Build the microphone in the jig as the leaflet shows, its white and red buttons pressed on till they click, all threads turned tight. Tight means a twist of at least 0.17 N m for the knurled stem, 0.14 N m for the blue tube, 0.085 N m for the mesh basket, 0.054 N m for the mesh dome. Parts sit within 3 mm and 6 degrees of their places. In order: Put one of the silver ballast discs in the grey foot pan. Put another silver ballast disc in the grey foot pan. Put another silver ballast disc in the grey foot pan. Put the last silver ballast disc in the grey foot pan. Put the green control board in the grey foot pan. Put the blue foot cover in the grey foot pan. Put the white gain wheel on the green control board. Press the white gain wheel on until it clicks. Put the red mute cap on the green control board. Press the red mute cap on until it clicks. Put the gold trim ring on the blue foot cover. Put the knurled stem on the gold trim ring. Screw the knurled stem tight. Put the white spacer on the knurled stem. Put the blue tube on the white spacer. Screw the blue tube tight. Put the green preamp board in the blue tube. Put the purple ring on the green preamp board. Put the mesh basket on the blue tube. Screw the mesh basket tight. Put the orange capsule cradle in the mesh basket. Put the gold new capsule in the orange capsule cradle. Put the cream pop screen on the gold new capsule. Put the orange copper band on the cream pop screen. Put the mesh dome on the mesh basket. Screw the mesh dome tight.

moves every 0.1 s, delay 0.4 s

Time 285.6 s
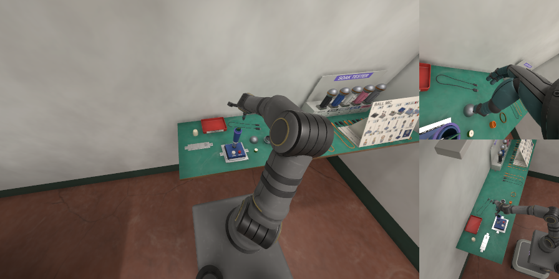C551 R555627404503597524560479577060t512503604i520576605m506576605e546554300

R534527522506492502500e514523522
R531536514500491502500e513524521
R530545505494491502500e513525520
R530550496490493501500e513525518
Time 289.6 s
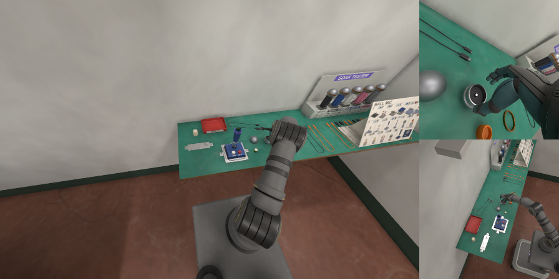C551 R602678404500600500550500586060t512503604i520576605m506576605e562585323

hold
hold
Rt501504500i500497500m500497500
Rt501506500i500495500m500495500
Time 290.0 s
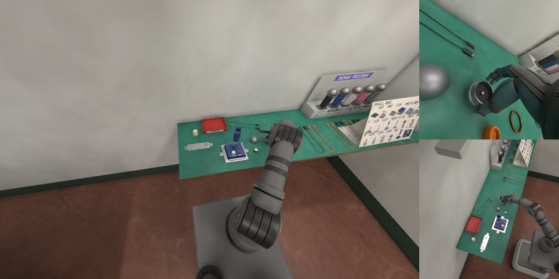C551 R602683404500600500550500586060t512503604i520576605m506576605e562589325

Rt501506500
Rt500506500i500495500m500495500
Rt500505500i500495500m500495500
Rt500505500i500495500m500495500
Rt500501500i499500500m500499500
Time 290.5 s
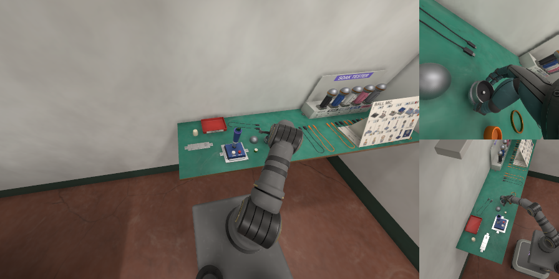C551 R602684404500600500550500586051t513508604i520572605m506572605e562589325

Rt500506500i499499500m500498500
R500499500t500508500i499498500
R500495500i500497500
R500489500i500496500m500496499
R500484500
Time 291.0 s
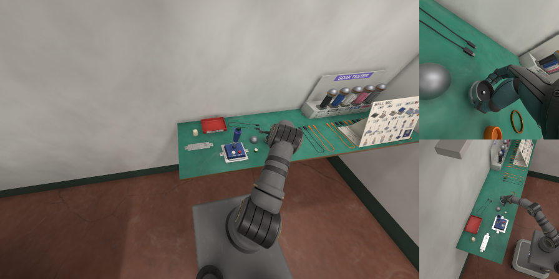C551 R602684404500600500550500586047t513509604i520569605m506569605e562589325

R500483500
R500488500
R500494500499500500500
hold
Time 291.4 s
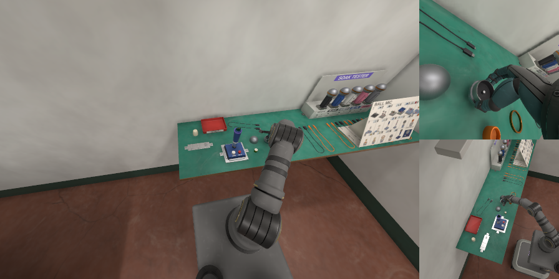C551 R602681404500600500550500586046t513511605i520569606m506569606e562586324

hold
hold
R496495499500496500500
R491489498500491500500
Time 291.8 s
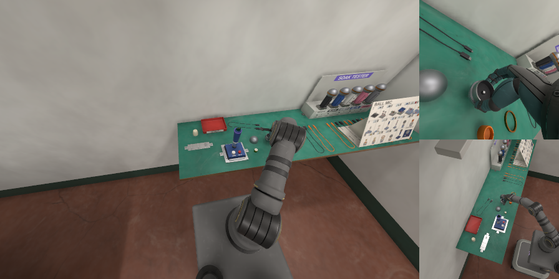C551 R602677404500600500550500586045t513510605i520569606m506569605e561585323

R484480496500484500500
R478474493500478500500
R475470492500473500500
R473470492500469501500
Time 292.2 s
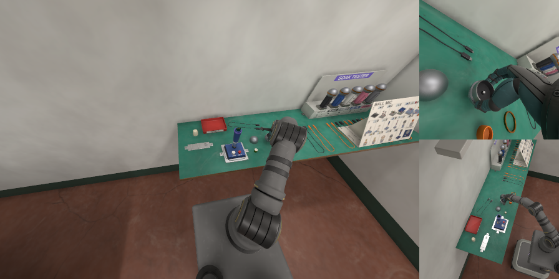C551 R600676403500600499546500589045t513510605i520569606m506569605e563583322

R472469493500467501500
R472468493500466501500
R471468492500466500500
R470469492500467501500
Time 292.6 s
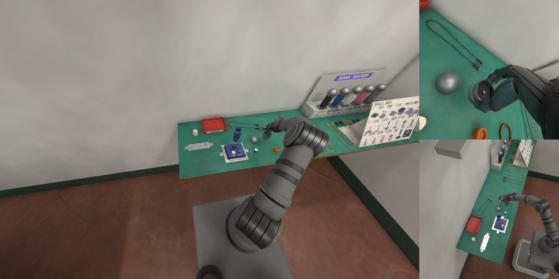C551 R592666401501600499516501599045t513510605i520569606m506569605e571576312

R470469492500467501500
R471469492500467501500
R470470491499466501500
R470470491499466501500
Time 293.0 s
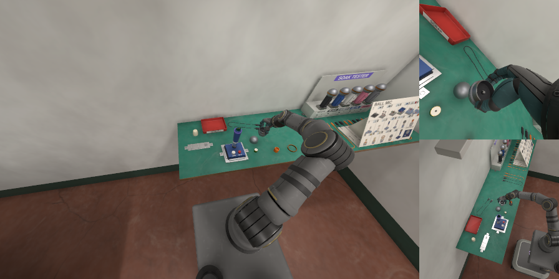C551 R581654398501600500473501596045t513510605i520569606m506569605e578576303

R470470492499467501500
R471470492499467501500
R471470492499467501500
R470470492499467501500
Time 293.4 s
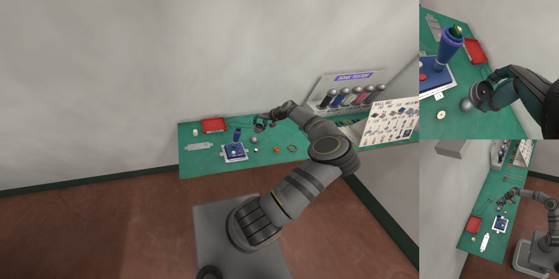C551 R570643395501600500436501576045t513510605i520569606m506569605e580577302

R469475492499467500500
R469481492500467500500
R470489492500467500500
R472495492499468500500
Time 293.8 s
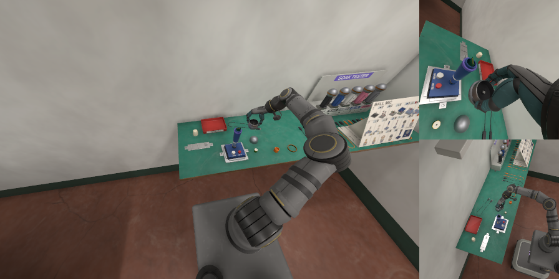C551 R559632392500600499410501543045t513510605i520569606m506569605e578578306

R476499493499470500500
R480500495499474500500
R483502495499480500500
R486503496500487500500
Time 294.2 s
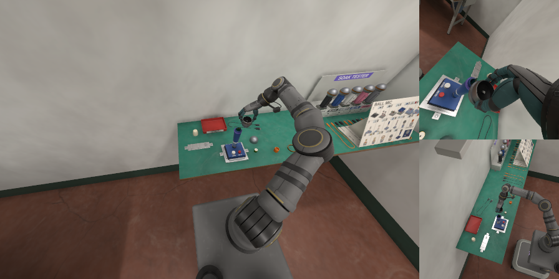C551 R548627388501600499400501501045t513510605i520569606m506569605e572581314

R491503497500493500500
hold
hold
hold
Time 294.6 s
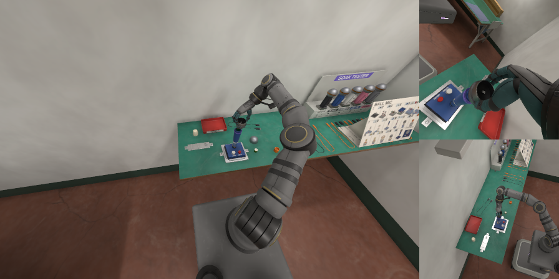C551 R541627386501600499404501474045t513510605i520569606m506569605e568583319

R500499500
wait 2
R501506500
R501512500e505507501
R501514500
R500511500
R501509500
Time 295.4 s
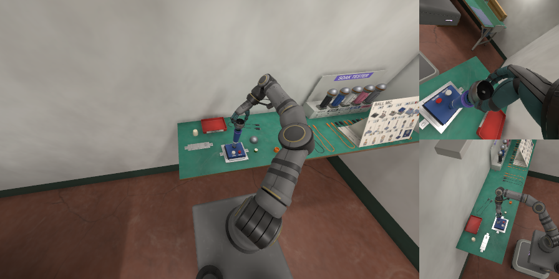C551 R540628386501600499404501471045t513510605i520569606m506569605e567584319

R500507500
hold
hold
hold
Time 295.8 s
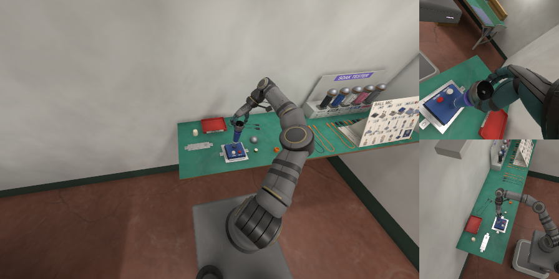C551 R540632386501600499404501471045t513510605i520569606m506569605e569586319

R500501500500508500500
R500501500500517500500
R501500500500530500500
R500500500500541500500
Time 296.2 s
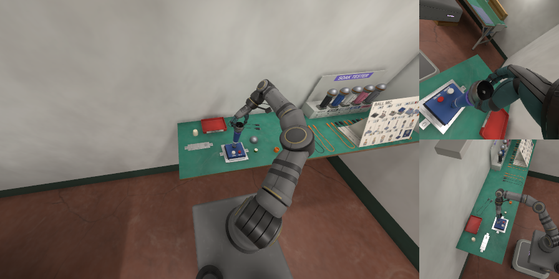C551 R540634386501600499404501471045t513510605i520568606m506569605e569586319

R500501500500552500500
R500501500500558500500
R500501500500561501500
R500501500500561501500t502508499m499497500
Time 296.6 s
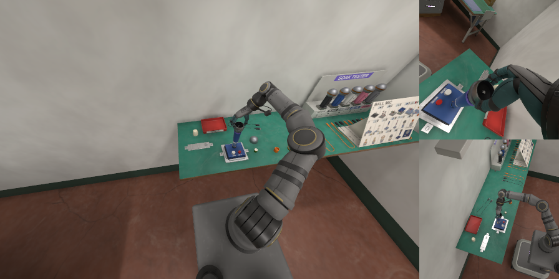C551 R540634386501600499400501504045t512510605i520568606m506569605e574580311

R500501500500557500500
R500502500500550500500
R500501500500542500500
R500501500500537500500
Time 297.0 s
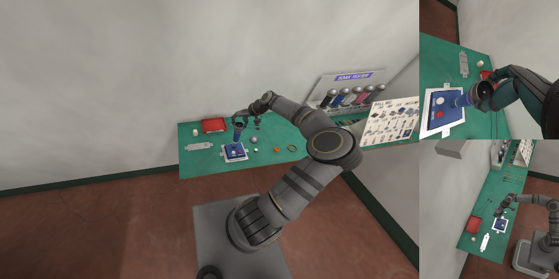C551 R540634386500600498431501572045t512510605i520568606m506569605e570563297

R499501501500534499500
R499501501500532499500
R499501500500533500500t499507500
R499501500500535500500
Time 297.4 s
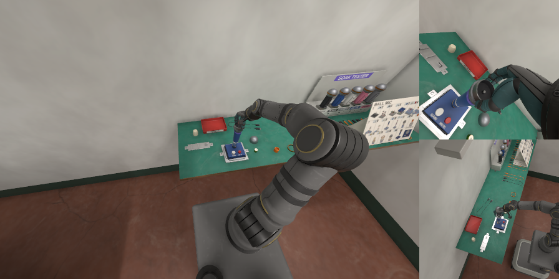C551 R541634386498600498483501598045t514511604i520569606m505569605e552551292

R499501501500540499500
R500501501499545499500
R500501501499552498500
R500501501499558498500e487513531
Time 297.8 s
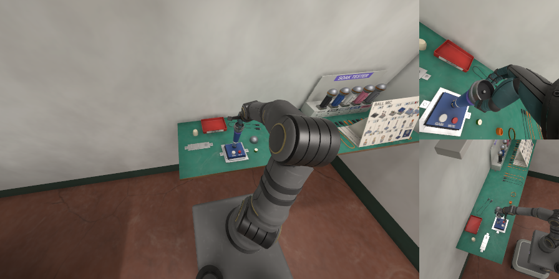C551 R541634386497600500526501597045t513511605i520569606m505569605e539549292

R500501501500562498500
R500501501500564499500
R499501501499564499500
R499501500499563499500
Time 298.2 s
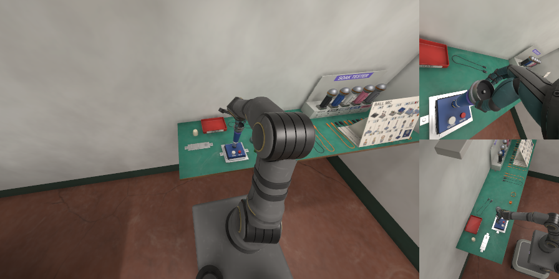C551 R541634386497600500578502562045t512511605i520569606m505569605e533551298

R499501500499558499500
R499501500499551499500
R499501500498540500500
R499501500498528500500
